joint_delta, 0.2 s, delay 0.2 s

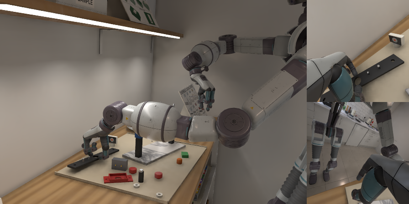R joints 104 39 -105 113 122 -61 -74, 476 -17 1032, 0 0 -100, -69 72 0, 17, tips 22 32 153, 23 84 154, 9 54 92. L joints 52 31 -23 62 43 -57 -8, 870 414 839, 0 1 -100, -99 17 0, 19, tips 24 -30 134, 26 -84 136, 9 -55 79. Torso joints 544. Base. Camera 303 1468 1327, 28 -94 -19, -95 -30 5

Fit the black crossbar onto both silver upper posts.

R499500500499500500499499t500500500i500501500m500500500 L509510503527500468513485t501490496i502511496m500499500 B500500500
